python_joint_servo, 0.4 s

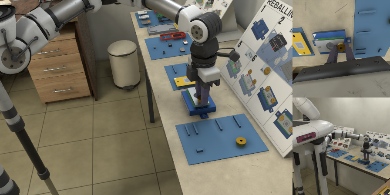R joints -30 105 100 95 76 79 -63, 754 -153 55, -1 0 -100, 2 -100 0, 23. Torso joints 623. Base. Camera 459 -745 574, 16 77 -61, 96 -27 -9
arm.servo_j([-0.528, 1.824, 1.742, 1.662, 1.324, 1.383, -1.106])
arm.gripper.move(0.023)
torso.move(0.623)
base.move(0.000, 0.000, 0.000)

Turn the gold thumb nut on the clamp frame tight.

arm.servo_j([-0.538, 1.771, 1.691, 1.667, 1.380, 1.432, -0.195])
arm.gripper.move(0.014)
